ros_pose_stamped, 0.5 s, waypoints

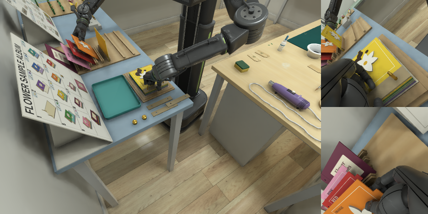R 549 -281 870, 31 95 -5, 70 -26 -66, 0, tips 13 34 104, 21 44 105, 6 45 105, -9 36 47, -18 35 43. L 467 233 827, 0 0 -100, 17 98 0, 9, tips 14 -23 91, 15 -54 92, 5 -37 62, -8 -34 55, -18 -32 50. Base. Camera 845 656 1368, -45 -46 -77, -72 69 1
right_pose: {position: {x: 0.5488, y: -0.2810, z: 0.8699}, orientation: {x: -0.698, y: -0.189, z: -0.379, w: 0.578}}
right_gripper: {position: 0.0000}
right_thumb: {thumb_x: 0.0128, thumb_y: 0.0341, thumb_z: 0.1038}
right_index: {index_x: 0.0213, index_y: 0.0442, index_z: 0.1046}
right_middle: {middle_x: 0.0056, middle_y: 0.0447, middle_z: 0.1050}
right_ring: {ring_x: -0.0088, ring_y: 0.0358, ring_z: 0.0471}
right_little: {little_x: -0.0182, little_y: 0.0348, little_z: 0.0433}
left_pose: {position: {x: 0.4670, y: 0.2327, z: 0.8269}, orientation: {x: -0.087, y: -0.996, z: 0.002, w: 0.001}}
left_gripper: {position: 0.0094}
left_thumb: {thumb_x: 0.0143, thumb_y: -0.0232, thumb_z: 0.0910}
left_index: {index_x: 0.0147, index_y: -0.0537, index_z: 0.0917}
left_middle: {middle_x: 0.0055, middle_y: -0.0365, middle_z: 0.0624}
left_ring: {ring_x: -0.0080, ring_y: -0.0339, ring_z: 0.0553}
left_little: {little_x: -0.0176, little_y: -0.0324, little_z: 0.0499}
base: {forward: 0.0000, left: 0.0000, turn_left: 0.000}

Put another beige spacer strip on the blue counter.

right_pose: {position: {x: 0.5437, y: -0.2937, z: 0.8687}, orientation: {x: -0.703, y: -0.179, z: -0.368, w: 0.582}}
right_gripper: {position: 0.0150}
right_thumb: {thumb_x: 0.0126, thumb_y: 0.0249, thumb_z: 0.1040}
right_index: {index_x: 0.0206, index_y: 0.0542, index_z: 0.1047}
right_middle: {middle_x: 0.0054, middle_y: 0.0549, middle_z: 0.1052}
right_ring: {ring_x: -0.0088, ring_y: 0.0348, ring_z: 0.0511}
right_little: {little_x: -0.0182, little_y: 0.0338, little_z: 0.0463}
left_pose: {position: {x: 0.4671, y: 0.2323, z: 0.8265}, orientation: {x: -0.087, y: -0.996, z: 0.002, w: 0.001}}
left_gripper: {position: 0.0000}
left_thumb: {thumb_x: 0.0150, thumb_y: -0.0258, thumb_z: 0.0893}
left_index: {index_x: 0.0158, index_y: -0.0485, index_z: 0.0901}
left_middle: {middle_x: 0.0055, middle_y: -0.0365, middle_z: 0.0593}
left_ring: {ring_x: -0.0080, ring_y: -0.0339, ring_z: 0.0518}
left_little: {little_x: -0.0176, little_y: -0.0324, little_z: 0.0479}
base: {forward: 0.0001, left: 0.0000, turn_left: 0.000}
